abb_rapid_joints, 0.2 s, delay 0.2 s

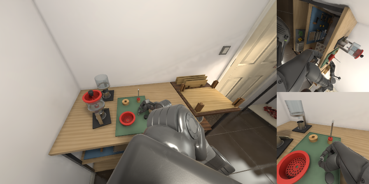R joints -43 11 51 129 49 -54 37, 217 -473 917, 47 33 -82, 57 -82 0, 2, tips 15 34 124, 16 58 125, 7 44 67, -9 40 59, -21 39 54. L joints -18 28 -13 115 100 -59 78, 256 47 951, -4 -91 42, -30 41 86, 96, tips 15 12 123, 21 -106 124, 4 -106 125, -13 -107 122, -28 -104 102. Torso joints 380. Base. Head -63 41. Camera 26 -76 1482, 35 -68 -65, -89 -46 0
T_ROB_R: MoveAbsJ [-42.9,11.2,51.3,129.2,49.2,-54.0,36.6], vmax, fine, tool0;
T_ROB_R: g_MoveTo 2.2;
T_ROB_R: Set_thumb [15.1,33.9,124.5];
T_ROB_R: Set_index [16.2,58.1,125.3];
T_ROB_R: Set_middle [6.6,43.9,67.0];
T_ROB_R: Set_ring [-9.5,40.0,59.0];
T_ROB_R: Set_little [-21.0,39.4,53.7];
T_ROB_L: MoveAbsJ [-17.9,28.5,-13.4,114.7,99.8,-59.2,78.1], vmax, fine, tool0;
T_ROB_L: g_MoveTo 96.0;
T_ROB_L: Set_thumb [15.0,12.0,123.1];
T_ROB_L: Set_index [21.1,-105.6,124.2];
T_ROB_L: Set_middle [4.0,-106.2,125.3];
T_ROB_L: Set_ring [-12.6,-106.9,121.5];
T_ROB_L: Set_little [-28.1,-104.4,102.2];
Set_torso [380.4];
Set_base [0.0,0.0,0.0];
Set_head [-62.9,40.5];

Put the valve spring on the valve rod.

T_ROB_R: MoveAbsJ [-42.9,15.3,57.2,135.0,50.4,-61.8,44.5], vmax, fine, tool0;
T_ROB_R: g_MoveTo 0.0;
T_ROB_R: Set_thumb [15.9,45.5,120.8];
T_ROB_R: Set_index [17.7,47.4,121.7];
T_ROB_R: Set_middle [6.6,43.9,64.4];
T_ROB_R: Set_ring [-10.5,41.7,56.8];
T_ROB_R: Set_little [-21.1,40.6,51.4];
